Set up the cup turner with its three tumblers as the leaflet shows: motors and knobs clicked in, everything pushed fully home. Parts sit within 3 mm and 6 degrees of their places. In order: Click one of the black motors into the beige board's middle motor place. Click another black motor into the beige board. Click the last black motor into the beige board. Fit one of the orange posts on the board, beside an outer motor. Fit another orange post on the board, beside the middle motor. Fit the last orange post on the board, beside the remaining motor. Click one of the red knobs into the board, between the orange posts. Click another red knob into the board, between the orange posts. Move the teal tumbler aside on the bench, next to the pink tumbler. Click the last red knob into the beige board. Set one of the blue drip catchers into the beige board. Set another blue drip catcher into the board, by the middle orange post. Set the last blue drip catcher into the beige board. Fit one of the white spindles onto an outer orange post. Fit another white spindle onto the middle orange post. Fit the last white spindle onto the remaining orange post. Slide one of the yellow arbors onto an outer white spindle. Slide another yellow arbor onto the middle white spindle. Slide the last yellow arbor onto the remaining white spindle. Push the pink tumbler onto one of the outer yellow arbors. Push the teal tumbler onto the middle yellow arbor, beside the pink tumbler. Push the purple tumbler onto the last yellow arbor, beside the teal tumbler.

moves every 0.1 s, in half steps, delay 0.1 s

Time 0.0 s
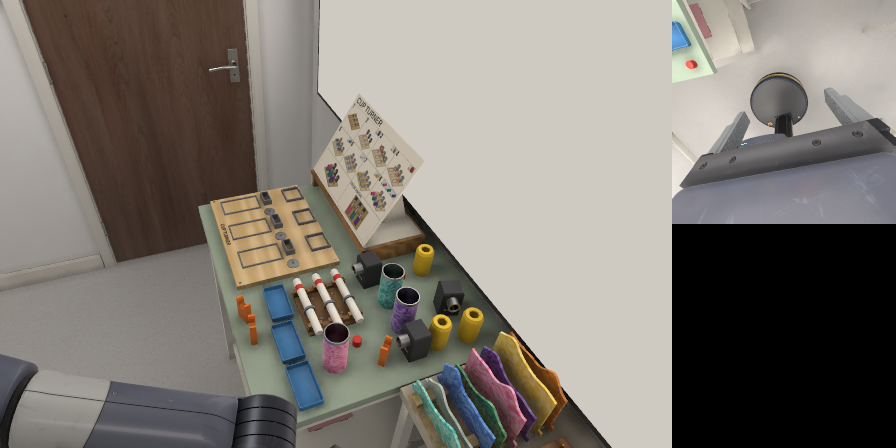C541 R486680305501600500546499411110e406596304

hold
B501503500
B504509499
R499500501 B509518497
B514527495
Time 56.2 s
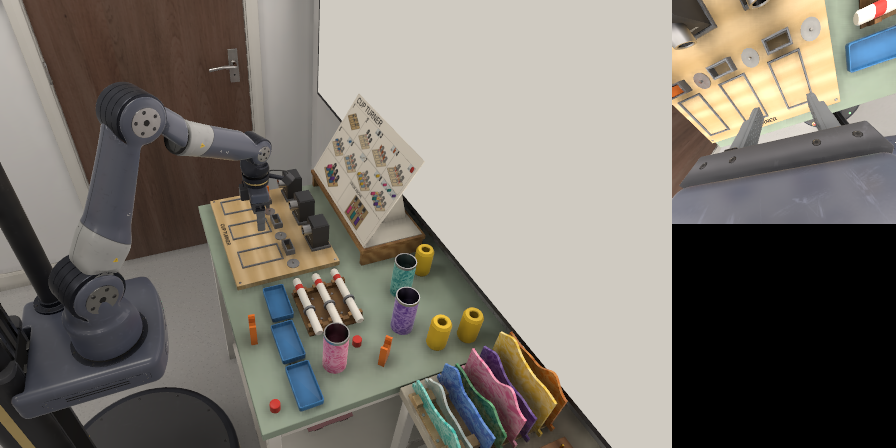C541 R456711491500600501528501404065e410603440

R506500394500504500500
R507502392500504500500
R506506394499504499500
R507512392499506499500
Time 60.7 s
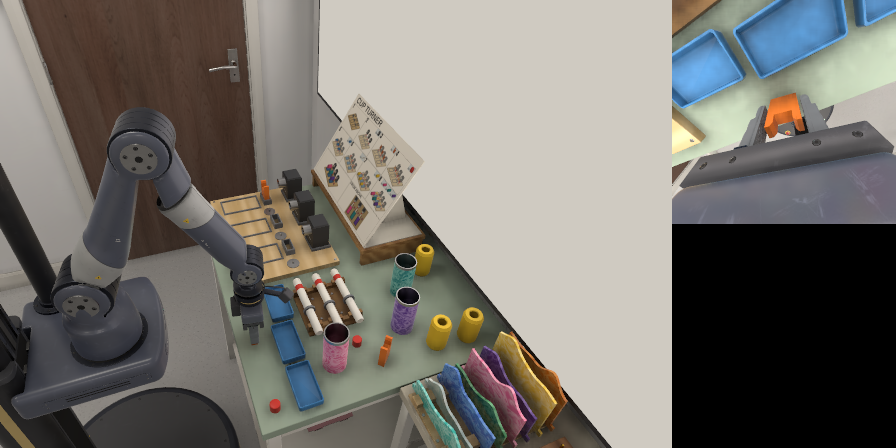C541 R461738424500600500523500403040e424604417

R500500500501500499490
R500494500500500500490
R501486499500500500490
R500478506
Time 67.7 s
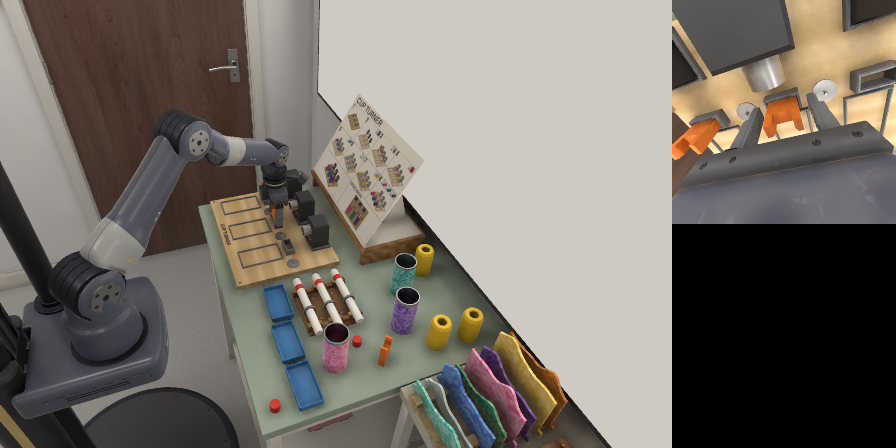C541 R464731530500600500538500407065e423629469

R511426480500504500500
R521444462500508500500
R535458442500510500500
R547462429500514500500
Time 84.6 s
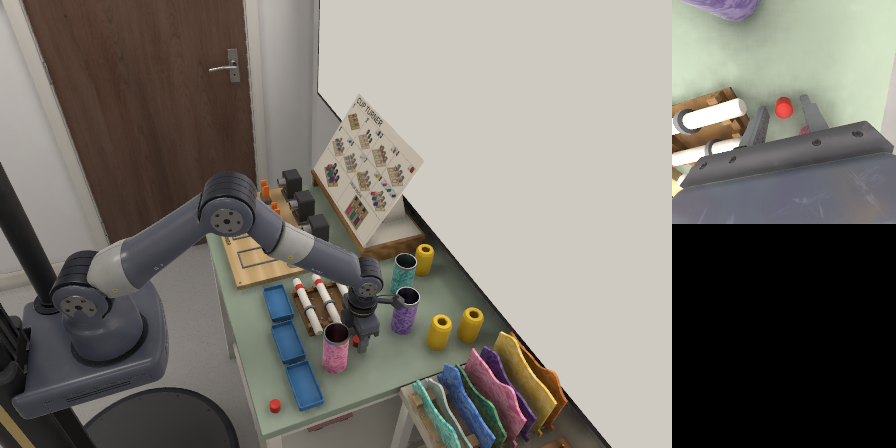C541 R525743422500600499537499407048e457634416

hold
R499498499
R499498499500500500460
R499498499500500500460
R499498499500500500460
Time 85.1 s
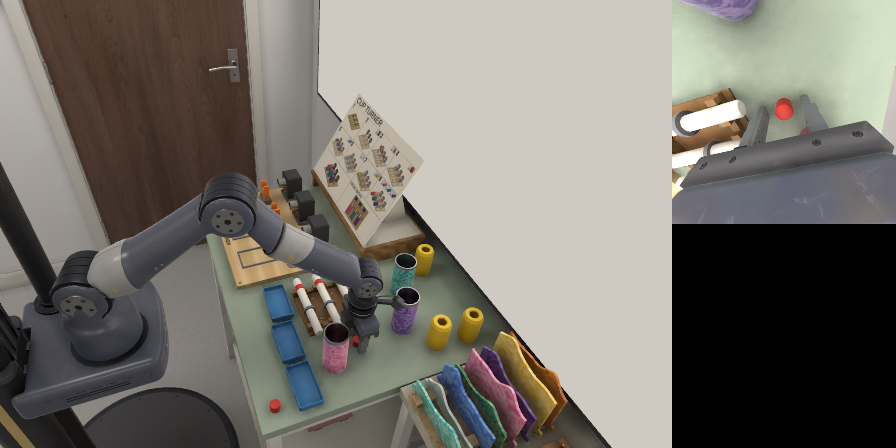C541 R525743422500600499537499407038e457634416

R497498500500500500462
hold
hold
R499496499
R499480499
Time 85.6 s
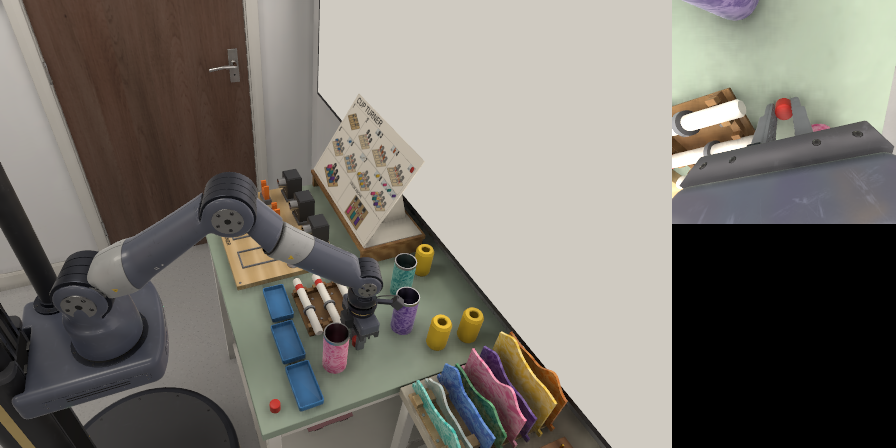C541 R525743422500600499537499407023e457634416

R499460501
R493450510
R487450520
R476460541
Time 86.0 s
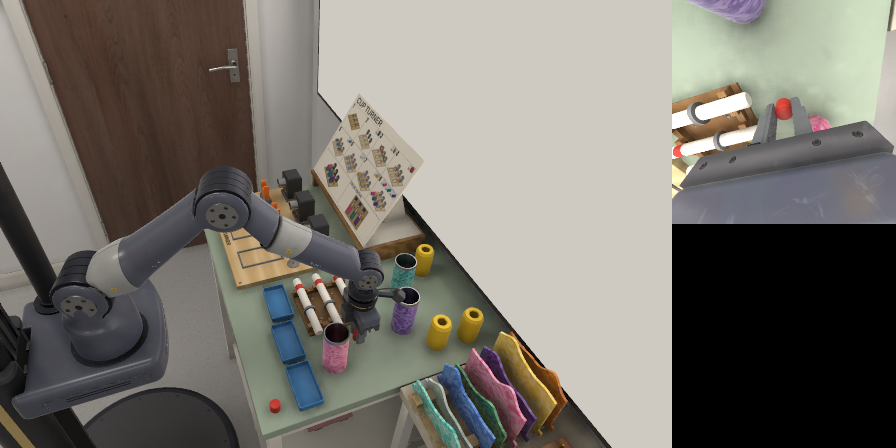C541 R524735424501600499537499407023e453629417

R463468561
R453470577
R451468585
R449468587
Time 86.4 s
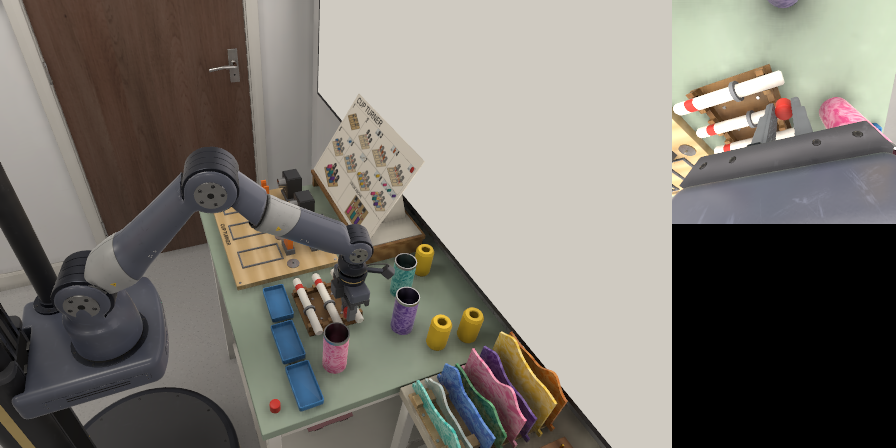C541 R516727438501600499537499407023e446622425

R448468588
R447468590
R447470590
R447476590
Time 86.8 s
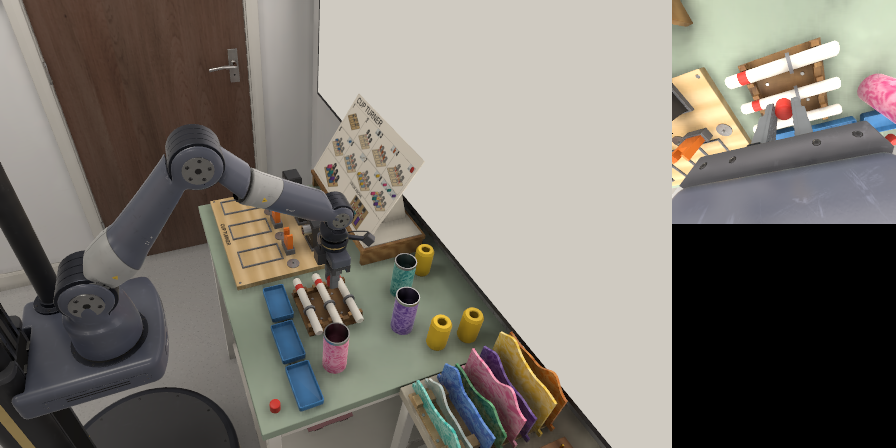C541 R505721458501600499537499407023e438616433

R447480593
R447484593
R448484591
R447484593
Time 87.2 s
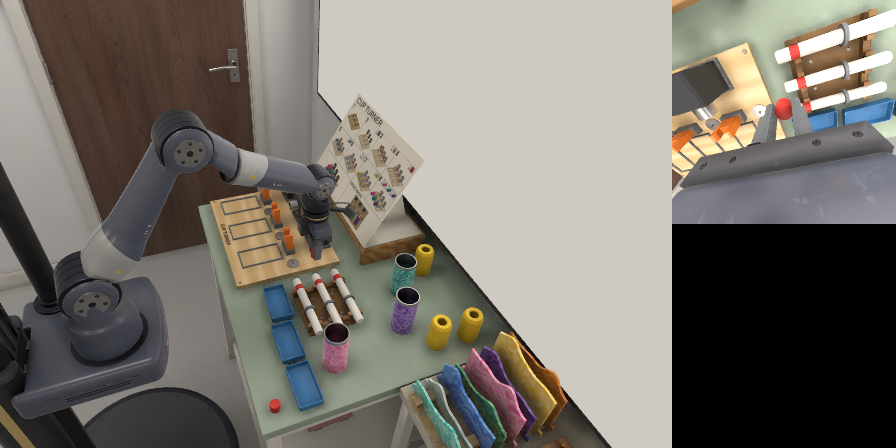C541 R493717479500600499537499407023e431615442

R446486594
R444490593
R447492593
R447496590
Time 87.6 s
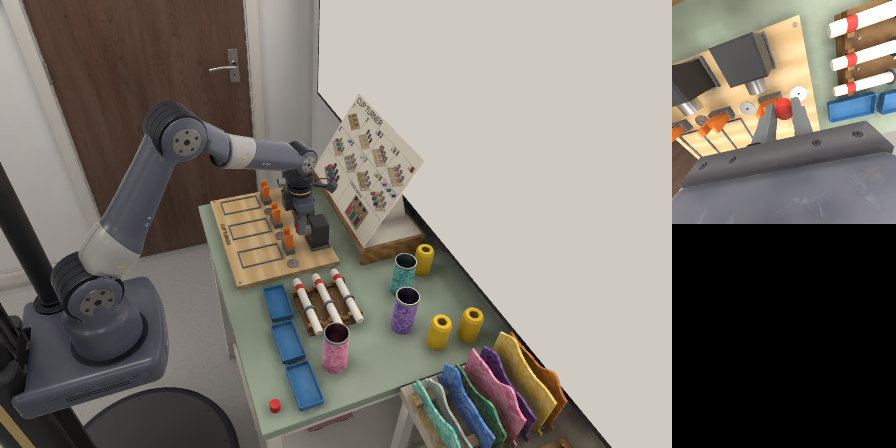C541 R481714500501600499537499407023e426617451

R448500591
R448504591
R447506593
R447506590
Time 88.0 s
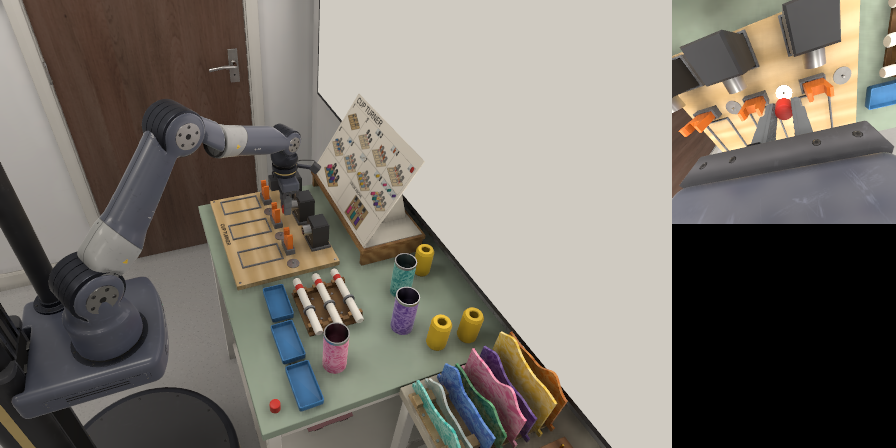C541 R470715521500600499537499407023e422622462

R448506588
R453508577
R463512561
R475534542
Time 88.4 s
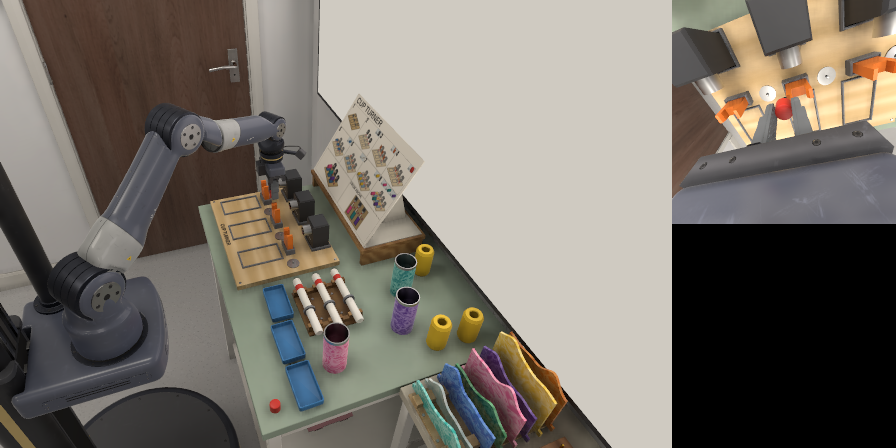C541 R459717539500600499537499407023e419630473

R487558523
R493566507
R497552500
R500532497
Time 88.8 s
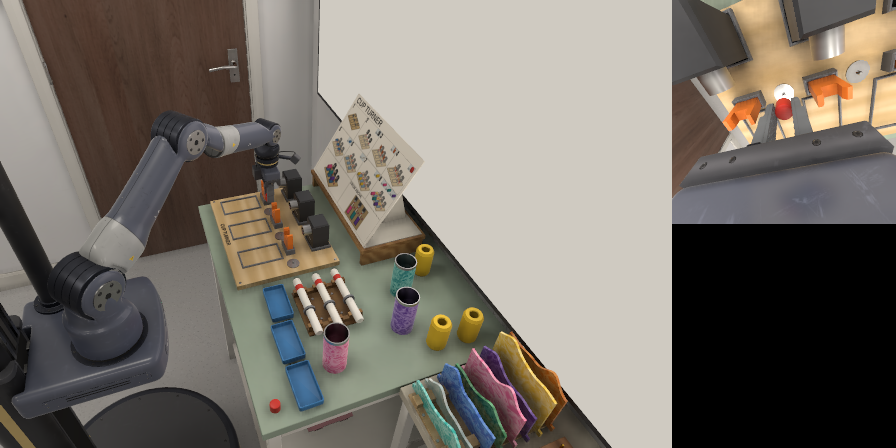C541 R457729544500600500537500407023e420637477

R500514497
hold
hold
hold
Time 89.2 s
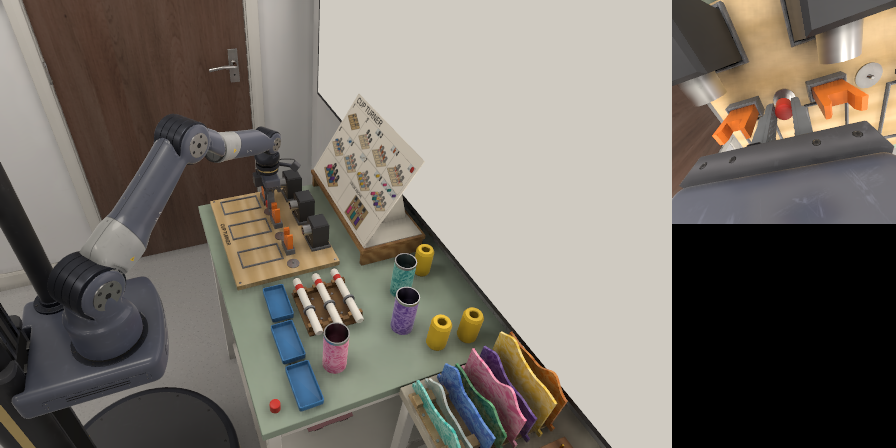C541 R457732544500600500537500407023e420637478

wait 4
R501498496
hold
hold
hold
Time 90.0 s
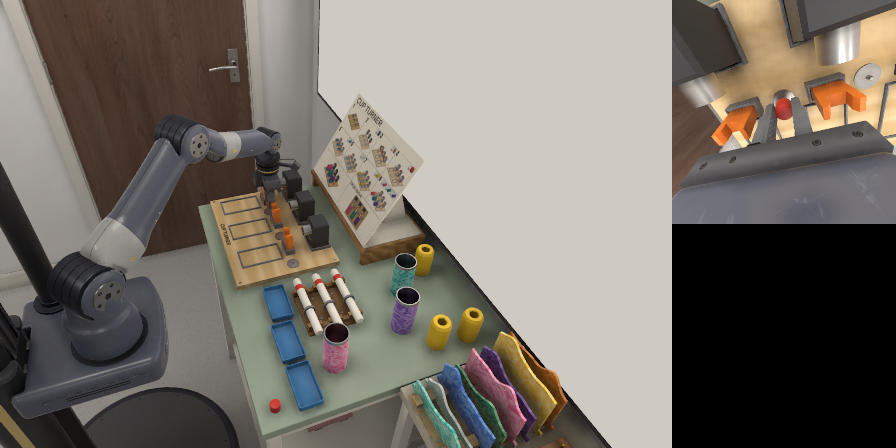C541 R457732544500600500537500407023e420637478

R497500497
R497504497
R499506499503500500500
R500508497
R498510496
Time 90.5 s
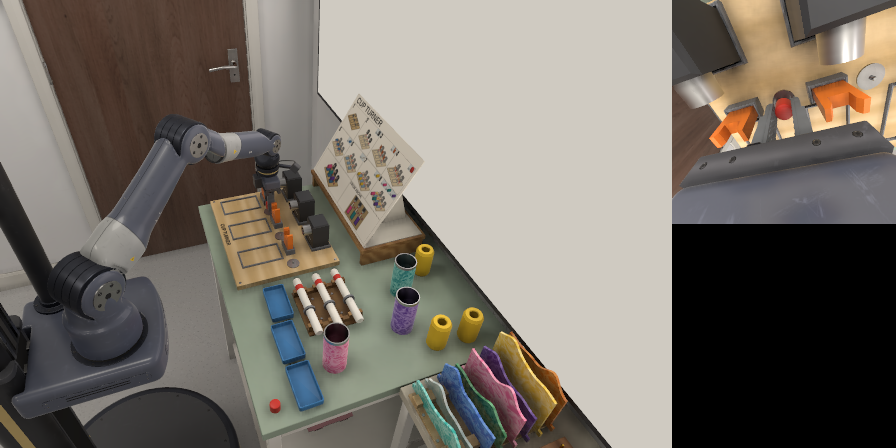C541 R457734544500600501537501407023e420637478

R497512497
R499512499
R500508497
hold
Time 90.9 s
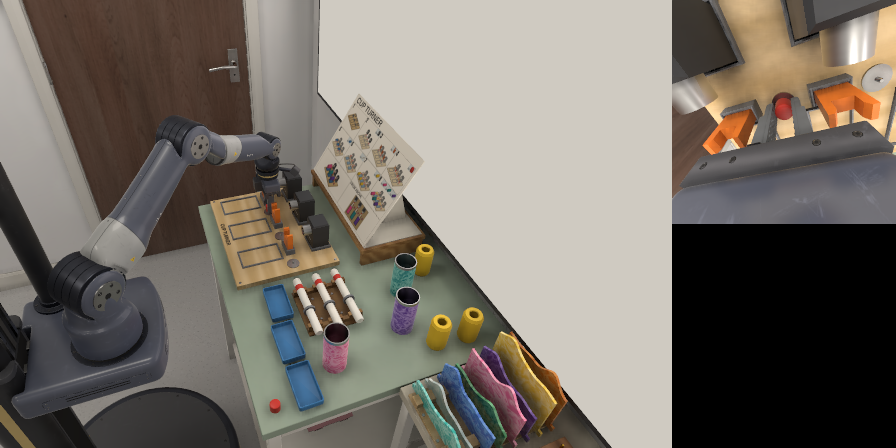C541 R457737544500600501537501407023e421639478

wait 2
R500498497
R500500497
R500504497
R500508497
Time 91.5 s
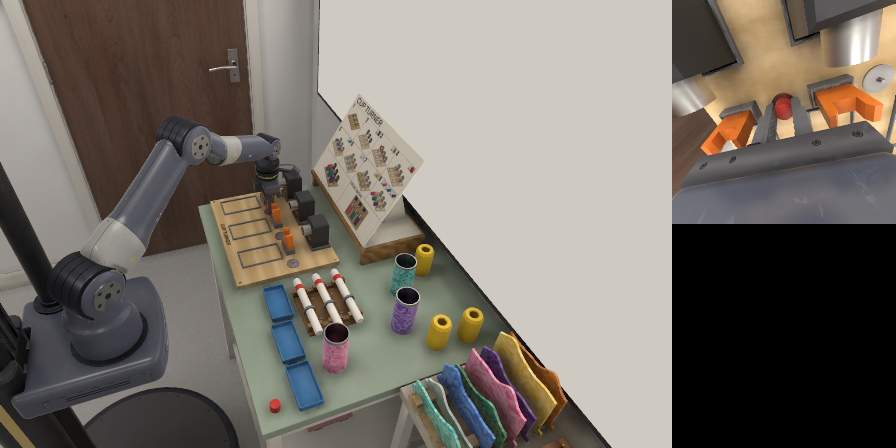C541 R457737544500600501537501407023e421639478

R500512497
R500520497
R500524497
R500524497
